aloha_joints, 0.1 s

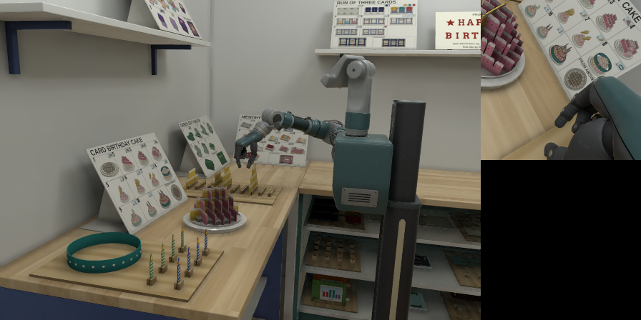R joints 92 82 -76 123 95 -61 7, 462 -225 154, 8 7 -99, 81 57 11, 11, tips 15 28 124, 15 65 126, 6 44 75, -9 40 66, -22 39 59. Torso joints 533. Base. Camera 84 1333 504, 24 -95 -20, -97 -25 2
[1.609, 1.436, -1.323, 2.146, 1.656, -1.059, 0.129, 0.11, 0.015, 0.028, 0.124, 0.015, 0.065, 0.126, 0.006, 0.044, 0.075, -0.009, 0.040, 0.066, -0.022, 0.039, 0.059, 0.533, 0.000, 0.000, 0.000]

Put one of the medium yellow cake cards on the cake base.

[1.609, 1.494, -1.315, 2.179, 1.555, -1.090, 0.281, 0.12, 0.015, 0.029, 0.124, 0.016, 0.065, 0.126, 0.006, 0.044, 0.075, -0.010, 0.040, 0.066, -0.021, 0.039, 0.059, 0.533, 0.000, 0.000, 0.000]
